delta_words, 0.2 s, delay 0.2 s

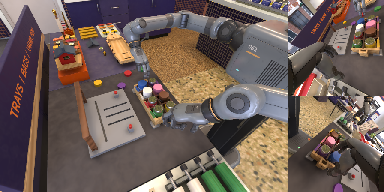R -4 493 656, 0 100 0, 41 0 -91, 72, tips 17 2 124, 28 91 125, 6 91 124, -13 40 66. L 131 429 264, 0 100 0, 93 0 -38, 68, tips 16 -4 124, 27 -88 125, 6 -89 124, -13 -40 66. Base. Camera 620, 0 73 69, 100 -1 0

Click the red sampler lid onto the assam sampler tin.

R left 42 down 17 away 52 cw 18 open 1t500500500i500500500m500500500r500500500 L open 1t500500500i500500500m500500500r500500499 B500500500
